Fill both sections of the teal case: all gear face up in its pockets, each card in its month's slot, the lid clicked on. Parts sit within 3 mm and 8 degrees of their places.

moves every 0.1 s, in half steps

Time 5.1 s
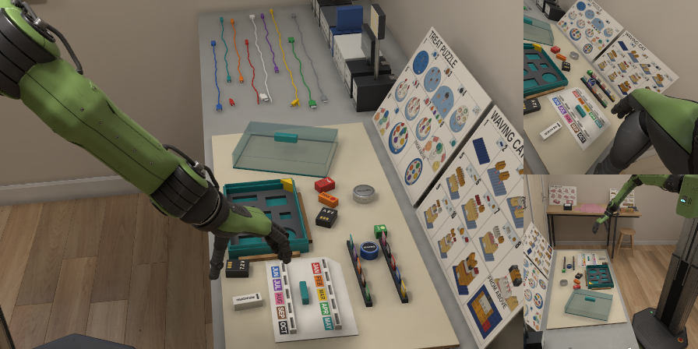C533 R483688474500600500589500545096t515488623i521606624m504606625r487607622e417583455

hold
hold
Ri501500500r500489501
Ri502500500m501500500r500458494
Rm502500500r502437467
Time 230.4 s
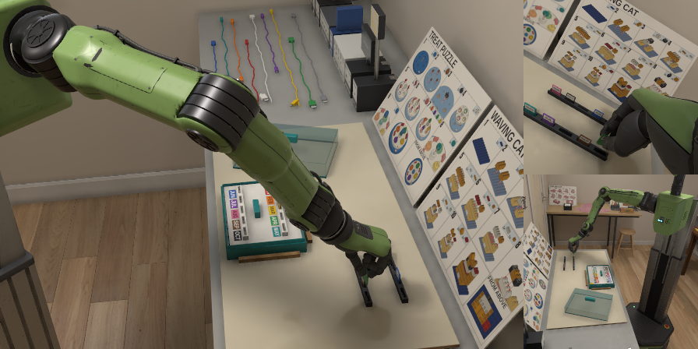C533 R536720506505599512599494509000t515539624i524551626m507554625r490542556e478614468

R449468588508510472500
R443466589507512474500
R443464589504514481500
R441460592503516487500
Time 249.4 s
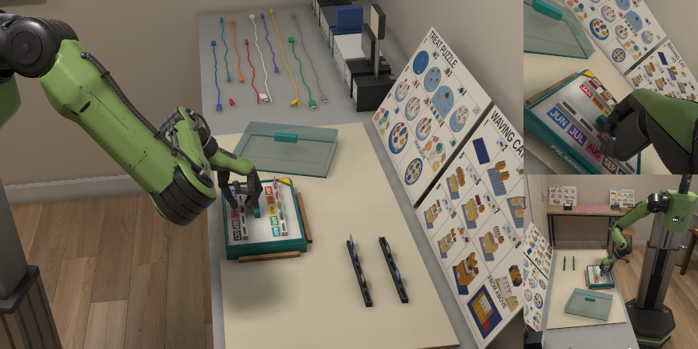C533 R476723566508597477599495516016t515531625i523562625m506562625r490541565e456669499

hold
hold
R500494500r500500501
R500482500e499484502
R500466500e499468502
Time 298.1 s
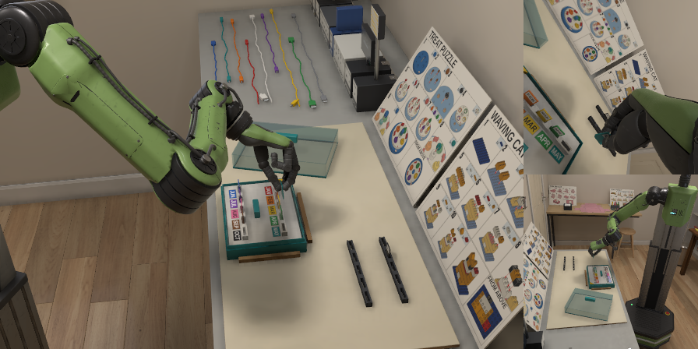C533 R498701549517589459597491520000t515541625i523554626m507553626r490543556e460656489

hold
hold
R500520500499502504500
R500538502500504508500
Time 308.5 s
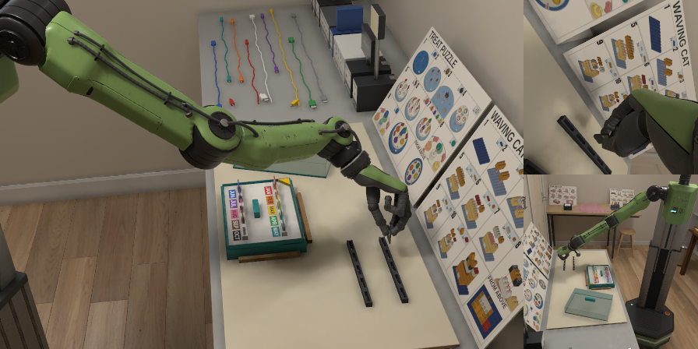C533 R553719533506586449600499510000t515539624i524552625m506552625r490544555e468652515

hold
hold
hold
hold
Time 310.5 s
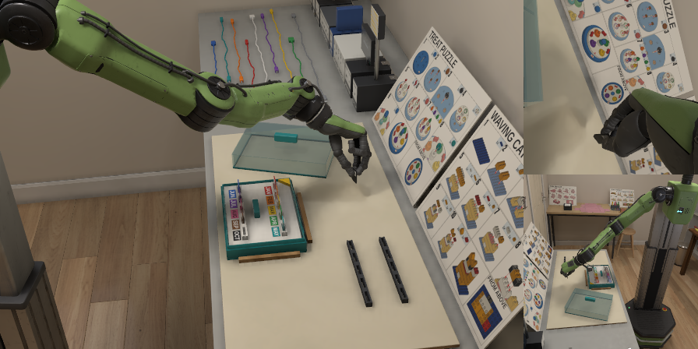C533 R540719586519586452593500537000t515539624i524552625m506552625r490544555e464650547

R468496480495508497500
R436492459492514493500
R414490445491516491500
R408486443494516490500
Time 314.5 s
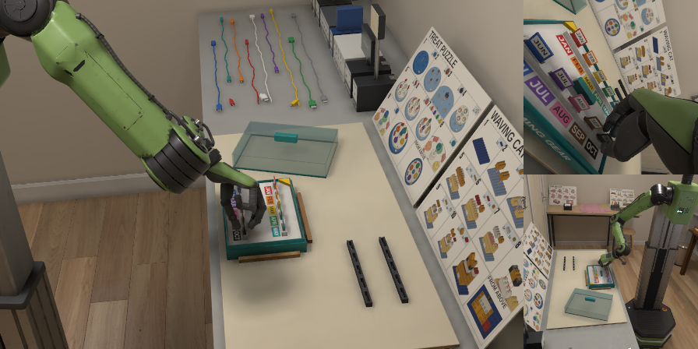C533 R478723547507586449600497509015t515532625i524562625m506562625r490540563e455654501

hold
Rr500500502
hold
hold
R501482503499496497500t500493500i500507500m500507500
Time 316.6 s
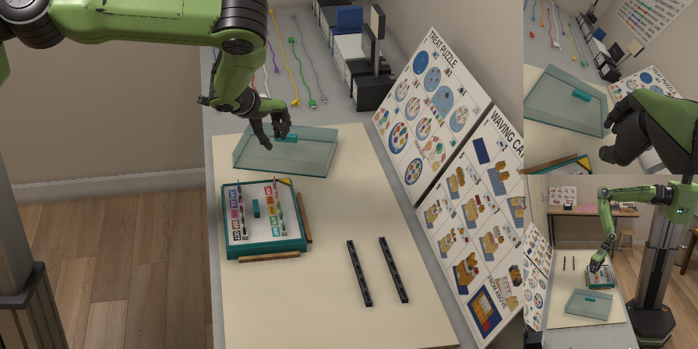C533 R496702600520598504557485580028t515525625i524569625m506569625r490540566e484605528

R522462598502466513500
R521456600498466512500
R518450601496468512500
R515446599492472511500
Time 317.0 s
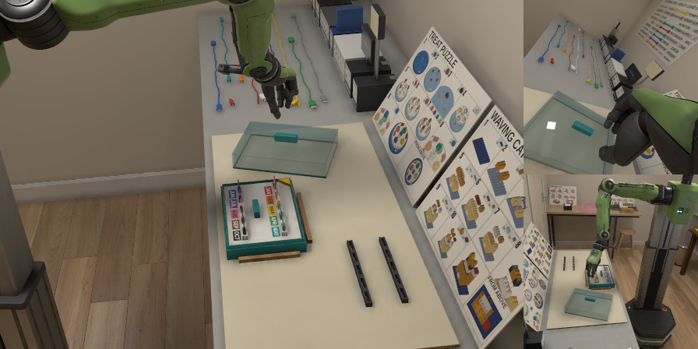C533 R500692621510599506538491592028t515525625i524569625m506569625r490540566e482590548

R512444595490474510500
R507450579489480508500
R505460557491488504500
R503476533495494502500
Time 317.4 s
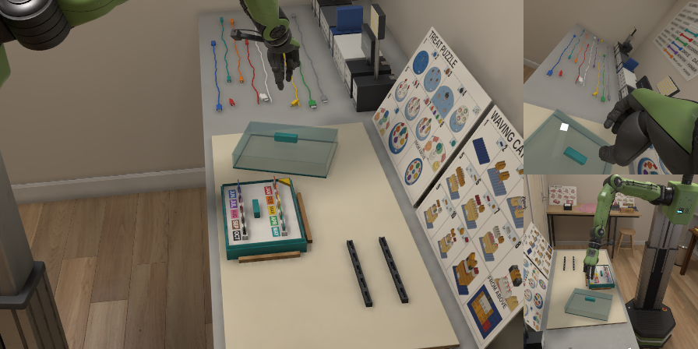C533 R502683636505600499526499596028t515525625i524569625m506569625r490540566e476582566

R501488514497496501500
hold
hold
hold
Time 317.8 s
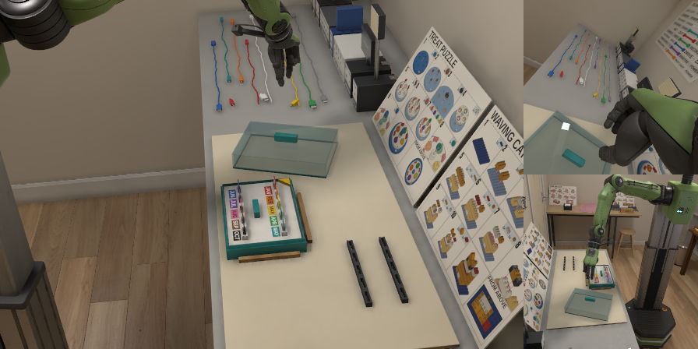C533 R502682636505600498525500597028t515525625i524569625m506569625r490540566e474581568

hold
hold
R498506499e501508498
R500518500e501518498
R500530500e500532500
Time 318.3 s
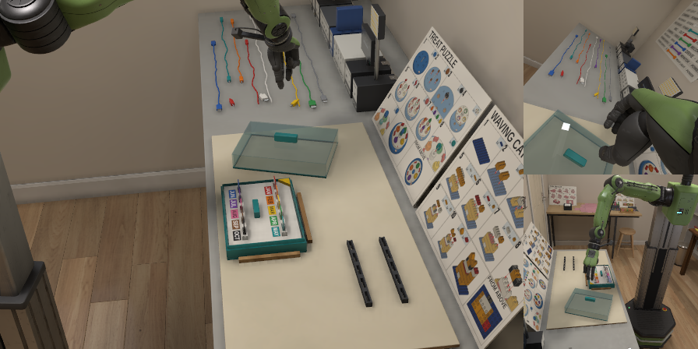C533 R502685636505600499525500597028t515525625i524569625m506569625r490540566e475583568

R501542503e498540504
R499552502e496546507
R499558502e495550509
R500556500e496548507
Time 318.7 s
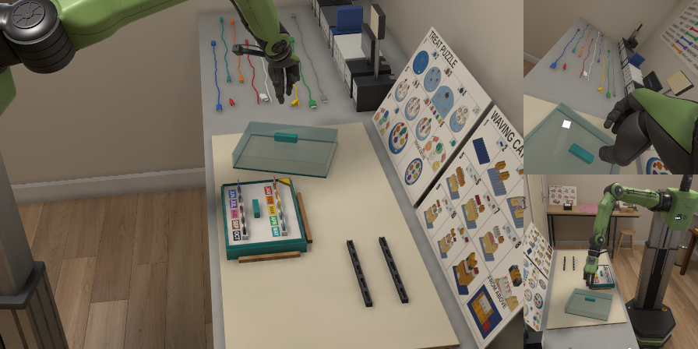C533 R501696636506600497526501597028t515525625i524569625m506569625r490540566e474592569

R502550501e499546502
R502548501e500546500
R501546503e500546500
R499548502e499546502
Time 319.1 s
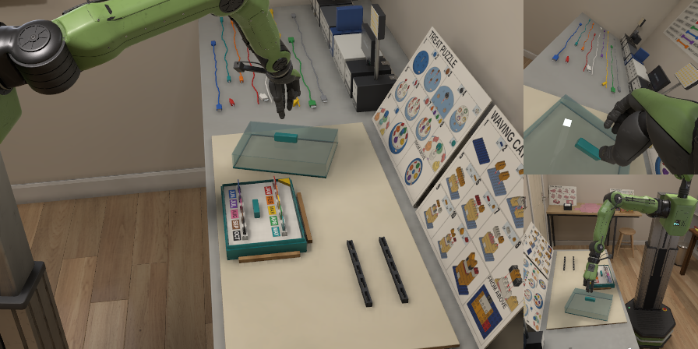C533 R502705636506600498526501597028t515525625i524569625m506569625r490540566e474602569

R501548503e499546502
R502550501e499546502
R502550501e499546502
R500548500e500546500
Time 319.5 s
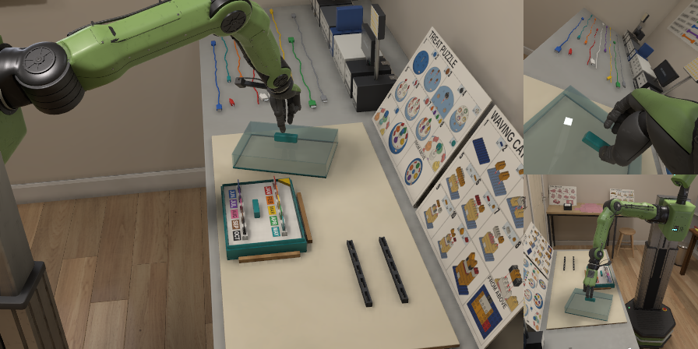C533 R502716636506600497526501597028t515525625i524569625m506569625r490540566e474612569

R499546502e501546498
R499540502e503544495
R501530503e504536493
R500516500e503520495
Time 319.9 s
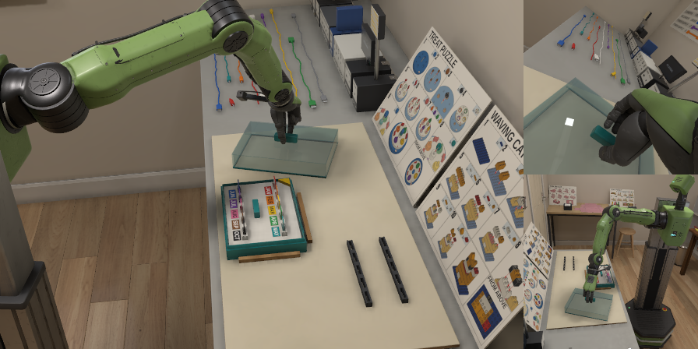C533 R502723637505600499525500597028t515525625i524569625m506569625r490540566e474621568

hold
hold
R498500499
hold
hold
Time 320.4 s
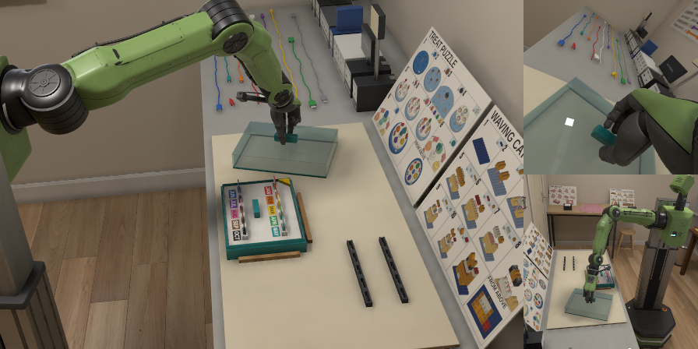C533 R502723637505600499525500597028t515525625i524569625m506569625r490540566e474622568

Rt500506500i500495500m500495500
hold
Rt500506500i500494500m500495500
Rt500505500i500494500m500495500
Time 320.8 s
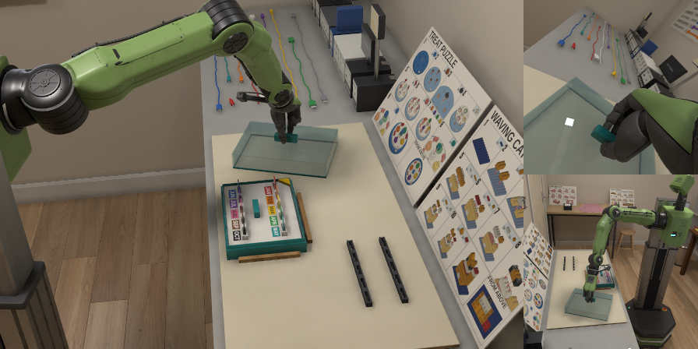C533 R502723637505600499525500597016t515532625i524563626m506563625r490540566e474622568

Rt500505500i500494500m500495500
R500500500t501500500m500495500
Rt501506498i499496499m500498499
Rt502518494i498492497m500494497r500500498
Rt503528488i497488495m499490494r500500497
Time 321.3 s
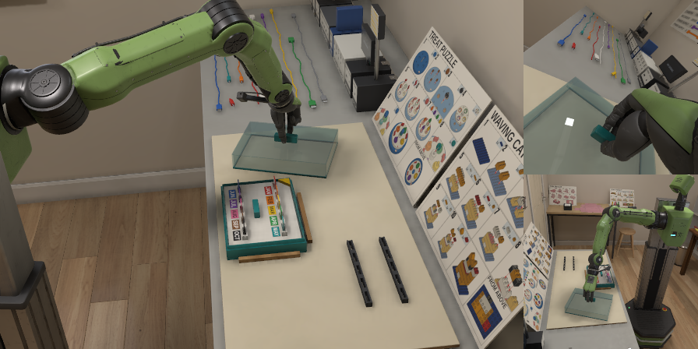C533 R502723637505600499525500597011t515533624i524559626m507560625r490540565e474622568

Rt503529488i497487495m499488494r500500497
Ri498486494r500500497
Ri498485494m499487494r500500497
Rr500500497
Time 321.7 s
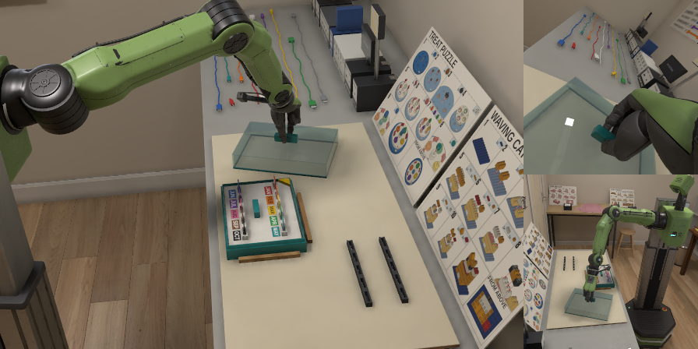C533 R502723636505600499525500597010t515534624i524559625m506559625r490540561e474622568

Rr500500497
hold
R500496500r500501498
R500486500e500488500
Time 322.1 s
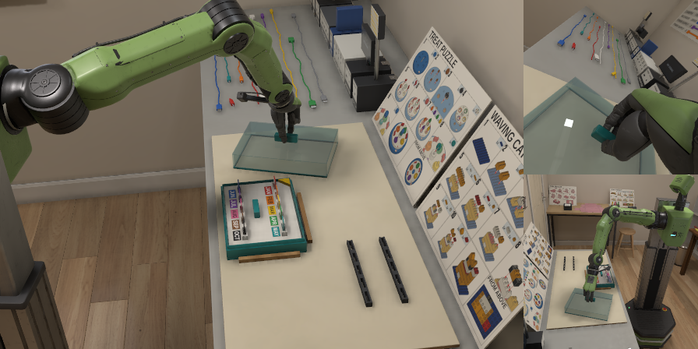C533 R502723636505600499525500597010t514534624i524559625m505559625r490541558e475622568

R500474500e499474502
R498460499r500501499e500462500
R498448499e503456495
R498440499e505450491
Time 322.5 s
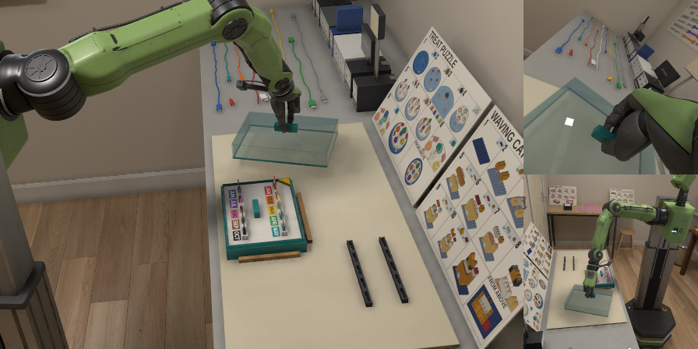C533 R502714637505600499525500597010t514534624i524559625m505559625r490542557e475615567

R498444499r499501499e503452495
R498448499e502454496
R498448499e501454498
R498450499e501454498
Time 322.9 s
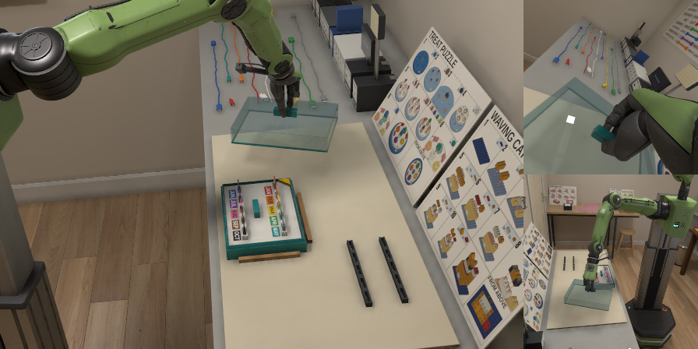C533 R502703637504600500524499597010t514534624i524559625m505559625r489543556e475604567

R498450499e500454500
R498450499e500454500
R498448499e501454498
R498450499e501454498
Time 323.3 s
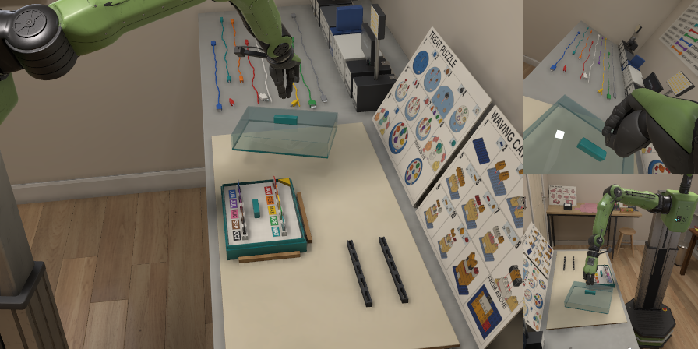C533 R502693637504600500524499597000t515547620i523553623m505552622r489543556e475594567

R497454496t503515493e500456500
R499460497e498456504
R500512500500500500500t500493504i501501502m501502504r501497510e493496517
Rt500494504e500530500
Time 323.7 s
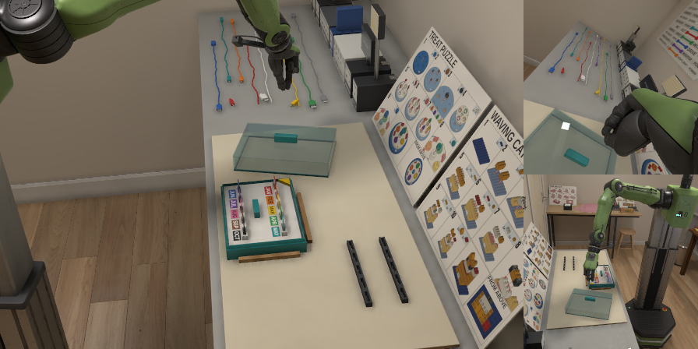C533 R501691636505600498525501597000t515544622i524554625m506553624r490540561e474587568

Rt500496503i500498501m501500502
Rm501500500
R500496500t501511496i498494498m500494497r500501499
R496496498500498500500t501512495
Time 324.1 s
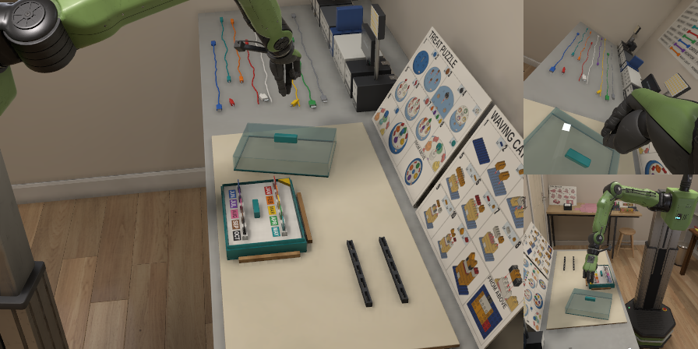C533 R502691637504600500524499597000t515544623i523552625m507552624r490541565e475591567

R497496496498492499500t501501498i500502499m500502499
R502496496498490499500t500488501i501511500m500512501r500500501
R504498497500492500500t500482501i501511500m500516501r500499502
Ri500513501
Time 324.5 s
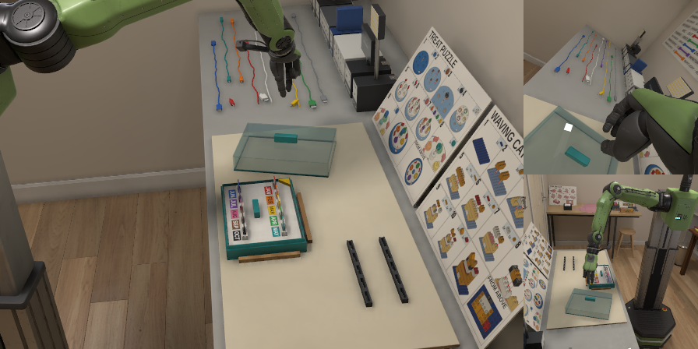C533 R502691636505600499519500598018t515531624i524562625m507565625r490540566e475591566

hold
Ri500504500
hold
hold
R497502496
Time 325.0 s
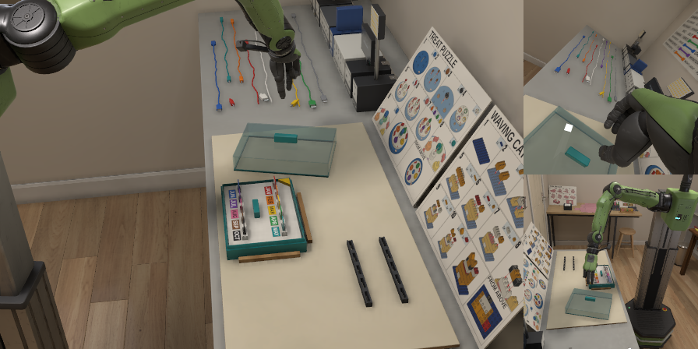C533 R502691636505600499519500598027t515526624i524568625m507568625r490540566e476592565

R496506495498502499500
R497504496
hold
hold
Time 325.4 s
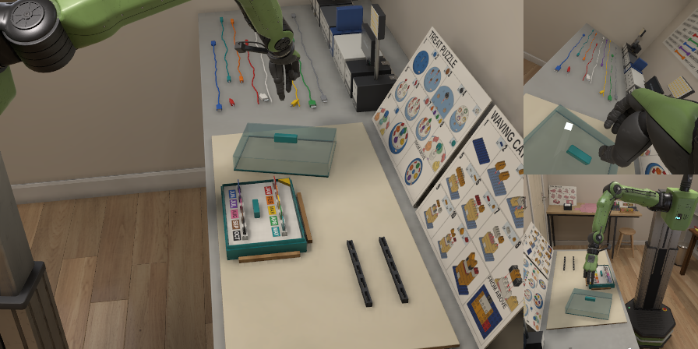C533 R502691636505600499520500598027t515526624i524568625m507568625r490540566e475591566

hold
R500504500
R500512500e501514498
R498526499e501528498
R500542500e499538502
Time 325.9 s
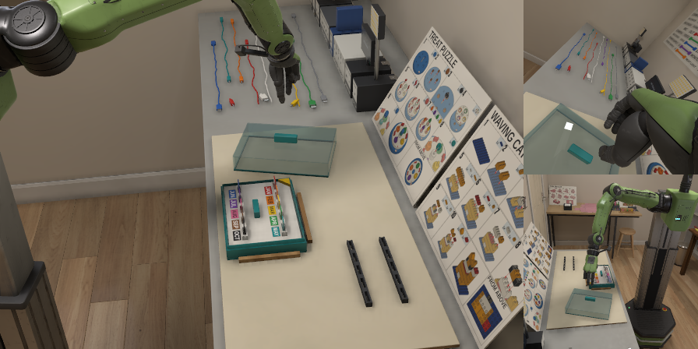C533 R502694635505600499520500598027t515526624i524568625m507568625r490540566e475594566

R500554500e496546507
R501556503e496548507
R501550503502498501500e498546504
R501548503e499546502
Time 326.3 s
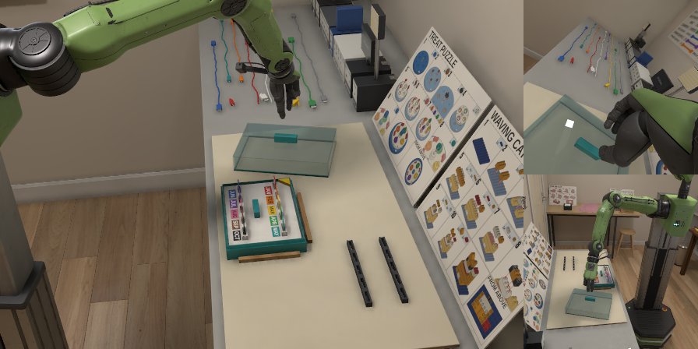C533 R502704635506600498520501598027t515526624i524568625m507568625r490540566e475604567

R500548500e500546500
R499548502e500546500
R501548503e499546502
R501548503e500546500
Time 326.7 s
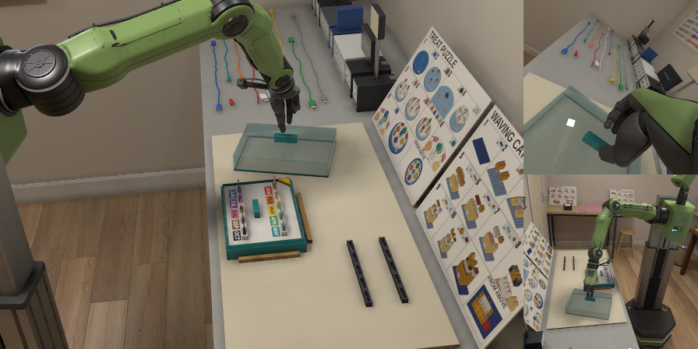C533 R502714635506600498520501598027t515526624i524568625m507568625r490540566e475614566

R502546501e501546498
R502538501e504544493
R502524501e504532493
R499510502
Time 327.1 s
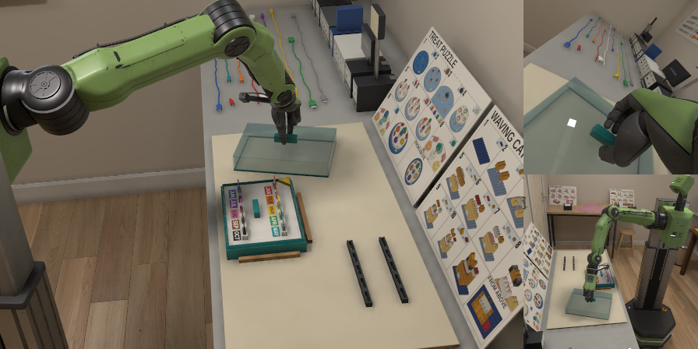C533 R502723636505600499519500598027t515526624i524568625m507568625r490540566e476623565

hold
hold
hold
hold
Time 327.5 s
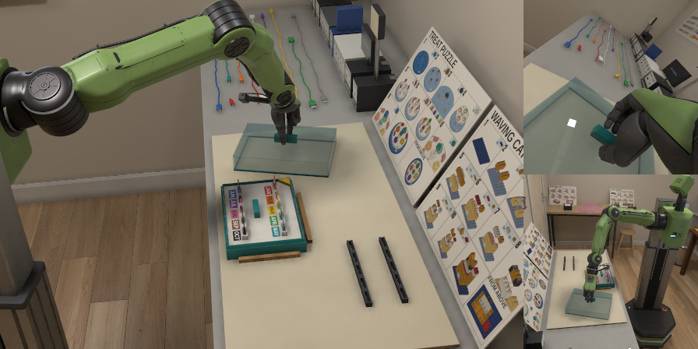C533 R502723636505600499519500598027t515526624i524568625m507568625r490540566e475623566

Rt500504500i500496500m500495500
hold
Rt500504500i500496500m500495500
Rt500503500i500496500m500495500
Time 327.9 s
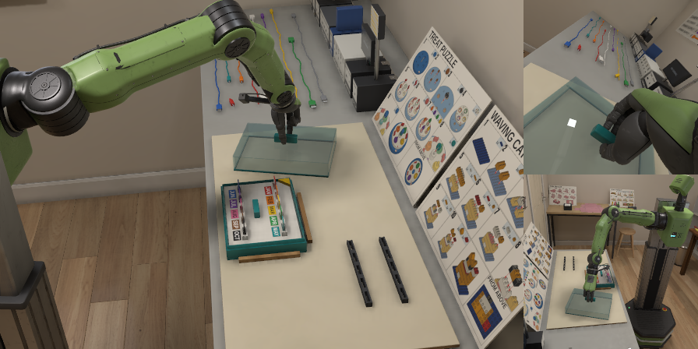C533 R502723636505600499519500598020t515529624i524565625m507564625r490540566e475623566

Rt500503500i500496500m500495500
Rt500503500i500496500m500499500
Rt499503500i500495500
Rt500499500i500499500m500499499
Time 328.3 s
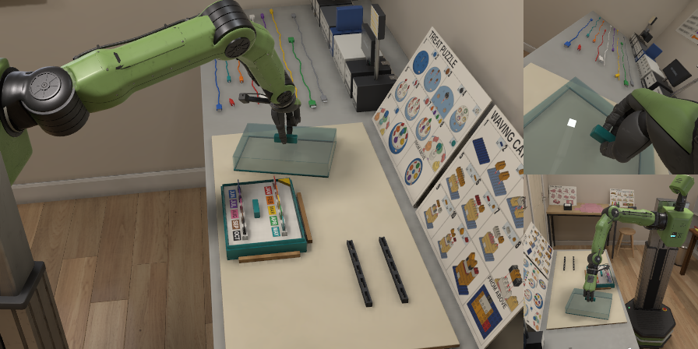C533 R502723636505600499519500598014t515532624i524560626m507561626r490540566e475623566

Rt501510497i499495498m499493498r500501498
Rt502521492i498491496m499489495r500500497
Rt503527489i498488495m499487494r500500497
Rr500500497
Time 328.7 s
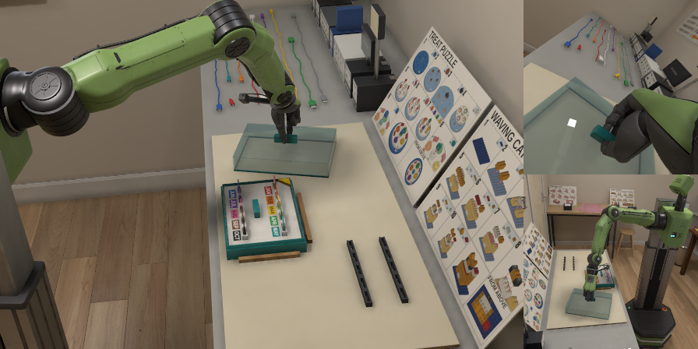C533 R502723636505600499519500598011t515533624i524559625m506559625r490540564e475623566

Rm499487494r500500497
Ri497488495r500500497
R500500500r500500497
R500498500
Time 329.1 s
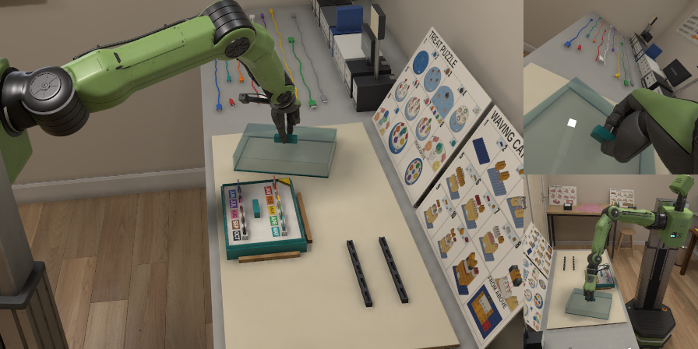C533 R502723636505600499519500598010t515534624i523559625m505559625r490540560e475623566

R500492500r500501497e500494500
R500480500e500482500
R500466500e500466500
R498454499r500501499e501458498
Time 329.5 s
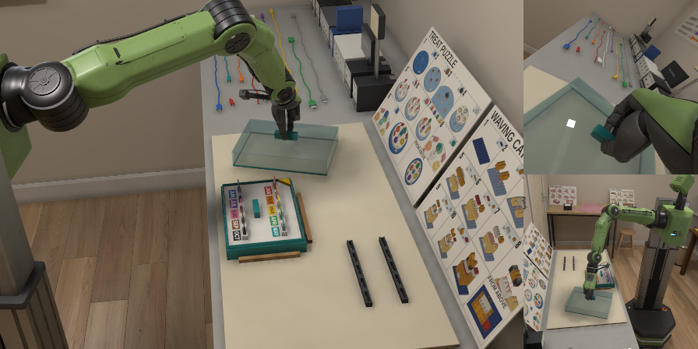C533 R502720636505600499519500598010t515534624i523559625m505558625r490541557e476620565

R498442499e504452493
R498440499e502452492
R498444499e502452496
R498446499e501454498
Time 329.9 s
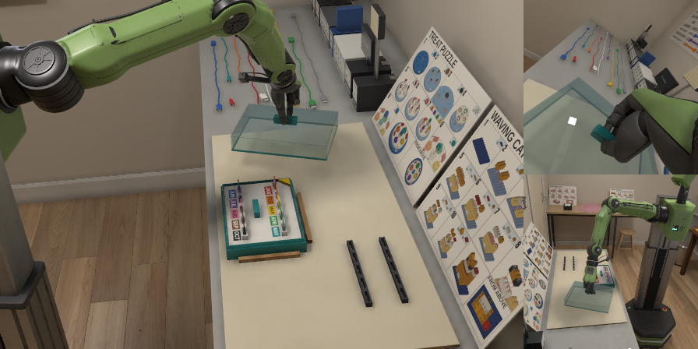C533 R502708636504600500519499598010t515534624i523559625m505558625r490542556e476609564

R498450499e501454498
R497448496e501454498
R497452496t501525489r499501499e500454500
R499450497e500454500
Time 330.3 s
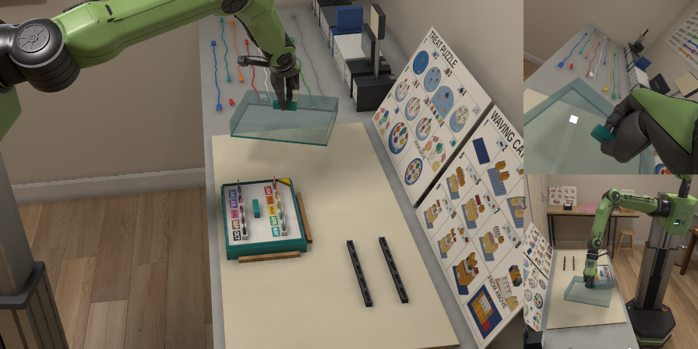C533 R502698636504600500518499598010t515534624i523559625m505558625r490542556e476599564

R498450499e500454500
R498448499e500454500
R496450498e500454500
R496454498e499454502
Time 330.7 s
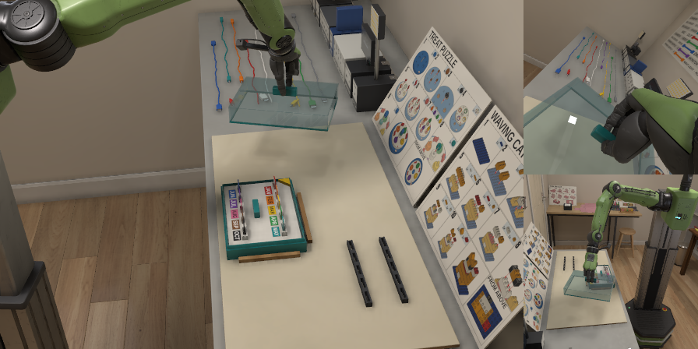C533 R502688636504600500519499598010t515534623i523559625m505559625r489543555e476589564

R498462499e496456507
R498476499e496470507
R500490500
R500498500
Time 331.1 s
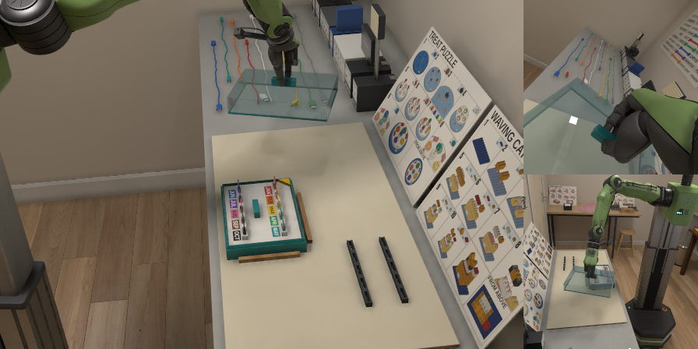C533 R502683635505600499519500598010t515534623i523559625m505559625r489543555e476583565

hold
hold
hold
R481510472513504498500
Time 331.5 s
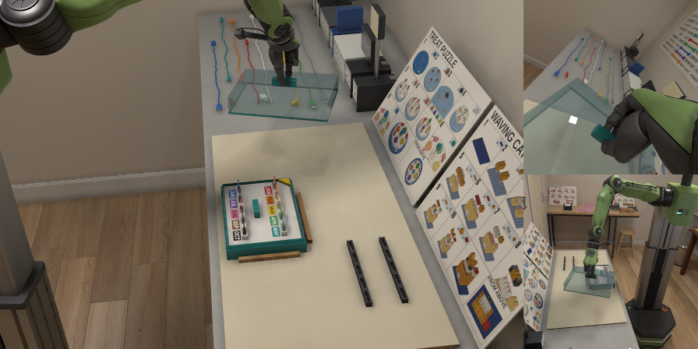C533 R502683635505600499519500598010t515534623i523559625m505559625r489543555e476583565

R464522444525510495500
R453528431530516496500
R452526438528522495500
R451526448522526496500
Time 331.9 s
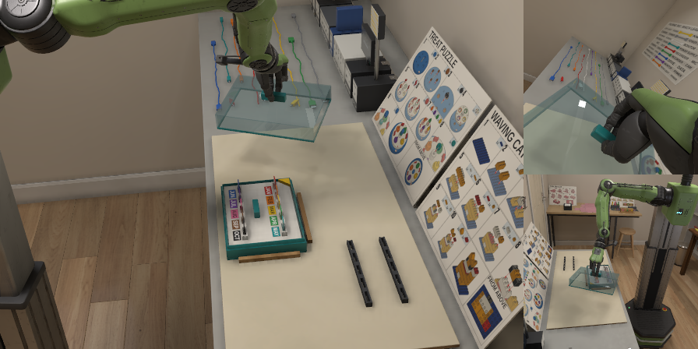C533 R494688624510598517529481594010t515534623i523559625m505559625r489543555e484595541

R451526460520530497500
R454522466514534499500
R455520469510536499500
R458518473504536500500
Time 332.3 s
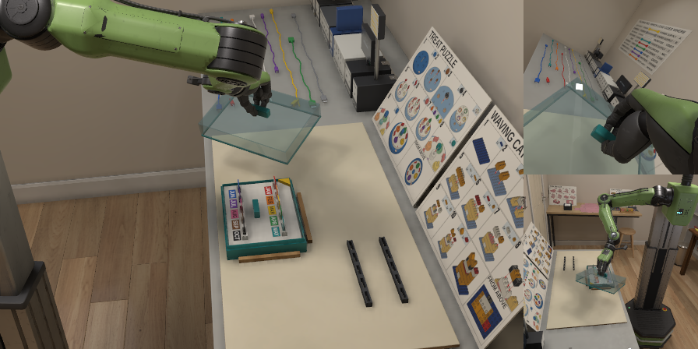C533 R486693618515596524547471583010t515534623i523559625m505559625r489543555e481620521

R456518476500536504500t501525490
R455518482496536507500
R456518485493534510500
R455518487488532509500
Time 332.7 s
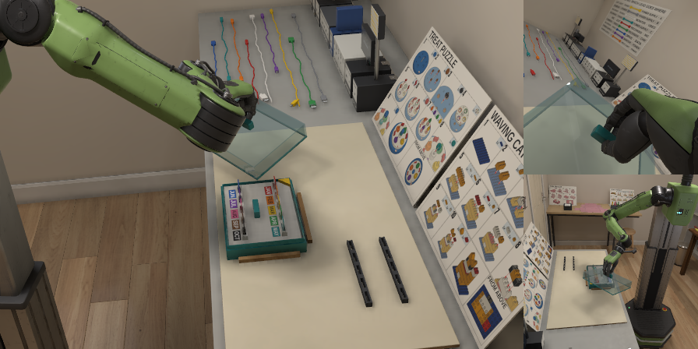C533 R475697613518597518570475566010t514534623i523559625m505559625r489543555e469646516

R455516487484530512500
R453518490483530516500
R455518491480526516500
R460516494482520513500
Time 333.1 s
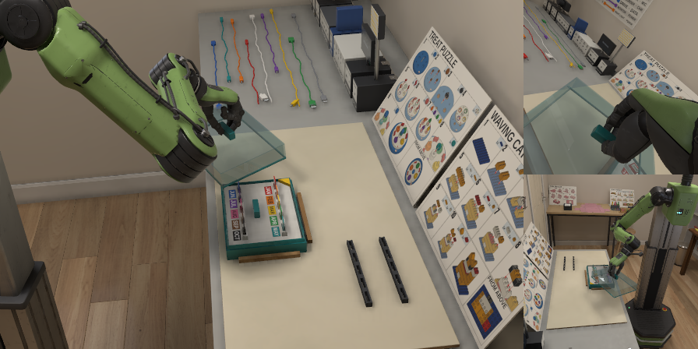C533 R466701610510599503585490552010t514534623i523559625m505559625r489543555e454663522

R471510496485514510500
R483504498492508507500
R492502498
hold
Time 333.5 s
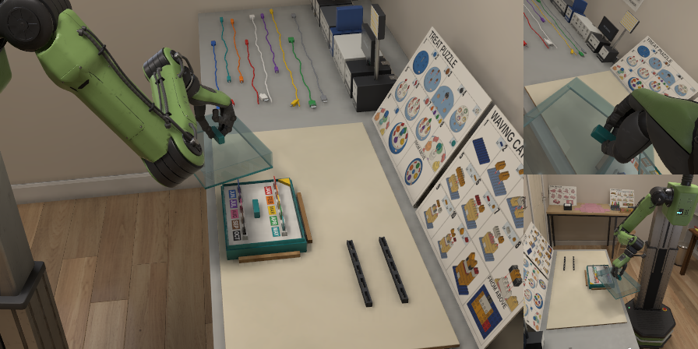C533 R461703609504600496588498547010t514534623i523559625m505559625r489543555e449668527

R498500499
R497498501
hold
hold
hold
